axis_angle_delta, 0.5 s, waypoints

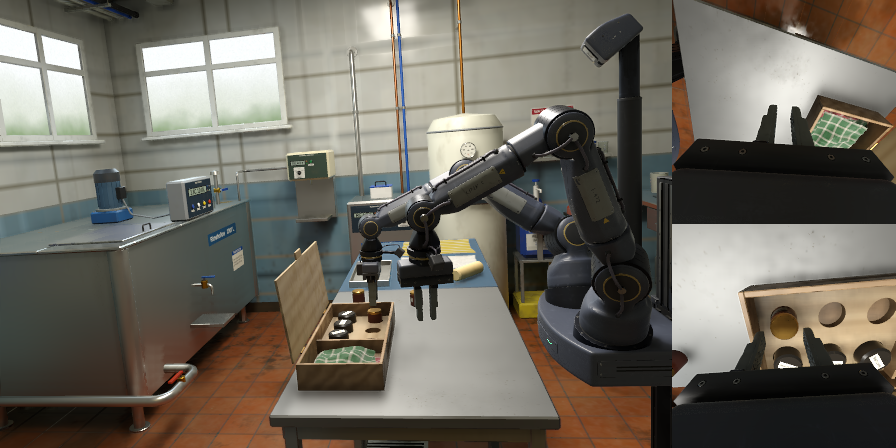R 630 -194 953, 2 0 -100, 0 100 0, 50. L 473 258 1052, 2 -10 -100, 98 19 0, 18. Base. Camera 468 1398 1433, 16 -98 -15, -99 -15 -8

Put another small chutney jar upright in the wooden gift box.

right position: -4.3 -7.3 2.0; gripper: 5.4
left position: 0.0 0.0 0.0
base: 0.0 0.0 0.0
